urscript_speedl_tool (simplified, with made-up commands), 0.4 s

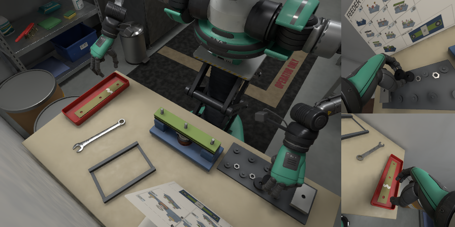R -273 589 669, 1 100 0, -75 1 -67, 54, tips 15 12 125, 24 81 125, 7 81 125, -10 40 66, -22 39 60. L 270 628 216, 0 100 0, 38 0 93, 29, tips 15 -23 124, 23 -68 125, 6 -68 125, -10 -40 59, -21 -40 54. Base. Camera 1542, -2 80 60, 100 3 0

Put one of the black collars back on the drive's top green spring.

right: speedl(in_tool([0.000, 0.000, 0.000, 0.00, 0.00, 0.00]), a=5)
right: rq_move(112)
right: set_thumb([0.000, 0.000, 0.000])
right: set_index([0.000, 0.000, 0.000])
right: set_middle([0.000, 0.000, 0.000])
right: set_ring([0.000, 0.000, 0.000])
right: set_little([0.000, 0.000, 0.000])
left: speedl(in_tool([0.185, 0.041, -0.125, 0.00, 0.00, 0.15]), a=5)
left: rq_move(216)
left: set_thumb([0.000, 0.000, 0.000])
left: set_index([0.000, 0.000, 0.000])
left: set_middle([0.000, 0.000, 0.000])
left: set_ring([-0.001, -0.003, -0.006])
left: set_little([-0.001, -0.002, -0.003])
set_base([0.000, 0.000, 0.000])
